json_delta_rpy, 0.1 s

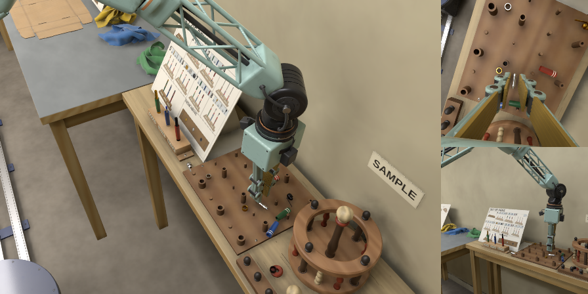R 860 -384 59, -2 9 -100, 97 23 0, 19. Camera 453 -895 869, 35 61 -71, 87 -49 0

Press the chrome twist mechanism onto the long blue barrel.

{"arm": {"position": {"x": 0.1, "y": 0.0, "z": -6.9}}}
